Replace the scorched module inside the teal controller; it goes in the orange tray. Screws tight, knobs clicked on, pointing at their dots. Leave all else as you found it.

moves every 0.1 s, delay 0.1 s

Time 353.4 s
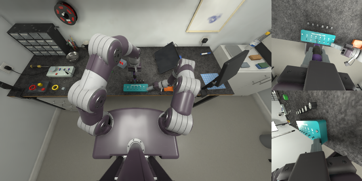C564 R528705352419558498558581501000e572604338 L502657361500600500598500481029e478555313 E500564

L517500500500549500500
L517501500500549500500
L517500501501549500500
L517500501501549500500
L517500500500549500500
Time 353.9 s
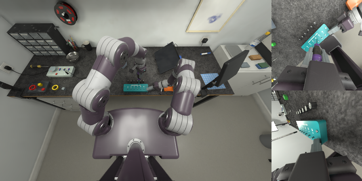C564 R528705352419558498558581501000e572604338 L511657361500600500541500409029e483557314 E500564

L517501500500549500500
L517501500500549500500
L517500500500548500500
L517500501501549500500
L517501500501549500500
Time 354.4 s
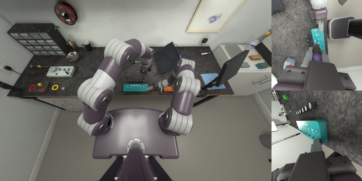C564 R528705352419558498558581501000e572604338 L521658361500600500450500414029e488561315 E500564

L517500500500549500500
L517500500500549500500
L516501501500546500500
L513504500500537500500
L509506500501525499500
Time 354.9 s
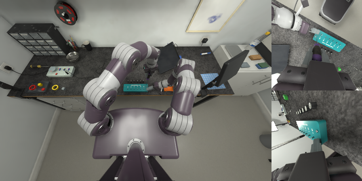C564 R528705352419558498558582501000e572604338 L530659361499600500402499483029e493565315 E500564

L504505500500513499500
L501501500500504500500
hold
hold
hold
hold
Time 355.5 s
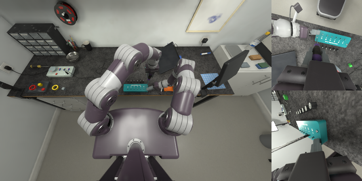C564 R528705352419558498558582501000e572604338 L531660361500600500400500494029e494566315 E500564

hold
hold
L499500500500501500500
hold
L499500500
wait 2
L499507501500502500500
L499513502500504499500
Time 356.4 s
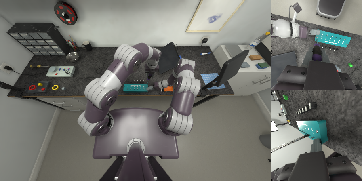C564 R528705352419558498558581502000e572604338 L531662361500600500400500496029e494566316 E500564

L500513501500503499500
L500508500500501500500
L500505500
L500503500
L499502500
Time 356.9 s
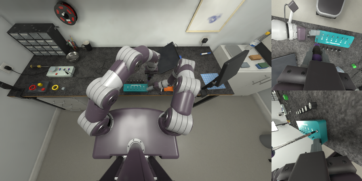C564 R528705352419558498558582501000e572604338 L531666361500600500400500499029e495569317 E500564

L499502500
L500504500
L500506500500496500500
L500504501500476500500
L499504501500455499500
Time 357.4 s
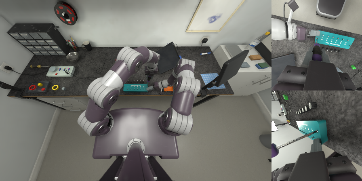C564 R528705352419558498558581502000e572604339 L531668361500600500401500484029e496570318 E500564

L499504501500446499500
L499503501500444500500
L500503501500444500500
L499503501500443500500
L499503500500444500500
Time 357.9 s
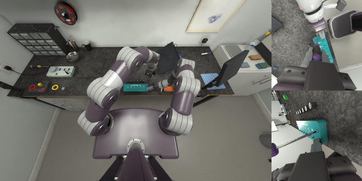C564 R528705352419558498558581502000e572604338 L531667362500600500466500406029e495570318 E500564

L499504500500443500500
L499503500499443500500
L498503500499444499500
L498504500499444499500
L499504500499443500500
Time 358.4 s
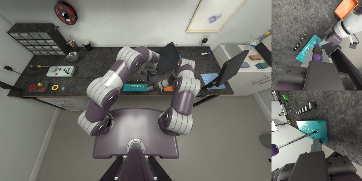C564 R528705352419558498558581502000e572604338 L531667362500600501567500425029e495570318 E500564

L499504499499443500500
L499503499499444499500
L499504499499444499500
L500504499499444499500
L500504499500443499500
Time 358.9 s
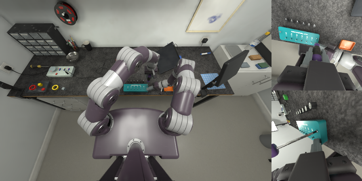C564 R528705352419558498558581502000e572604338 L530667362499600500597501524029e495570318 E500564

L500504499500444499500
L500504499500444498500
L500504499500443498500
L500504500499443499500
L501504500499444499500
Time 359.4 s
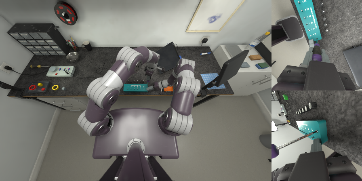C564 R528705352419558498558581502000e572604339 L530667361499600500524500597029e495570318 E500564

L501504500500444499500
L500504499501448499500
L500504500501468499500
L500504501500489499500
hold
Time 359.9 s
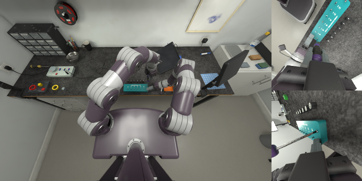C564 R528705352419558498558581502000e572604339 L531667361499600500455500589029e495570318 E500564

hold
L500500500501501499500
L499497500501507499500
L499496500500526499500
L499497501500546500500
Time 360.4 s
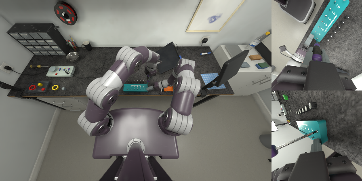C564 R528705352419558498558581501000e572604338 L530666361500600500472500596029e495569317 E500564

L499499501500553500500
L500500501500554500500
L500500501500555500500
L500499500500555500500
L499499500501555500500
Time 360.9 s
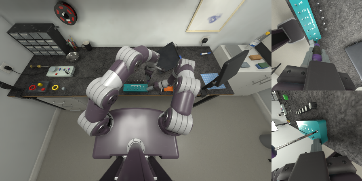C564 R528705352419558498558581501000e572604338 L530666361500600500570500572029e495569317 E500564

L499500500501555500500
L500500500500555501500
L501500501500555501500
L500500501500555500500
L500500500500555500500
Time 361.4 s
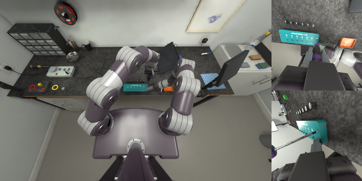C564 R528705352419558498558581501000e572604338 L530667362500600500596500473029e495569318 E500564

L500499500500555500500
L500499500500555500500
L500500500501555500500
L500500500501556500500
L500499499500555501500
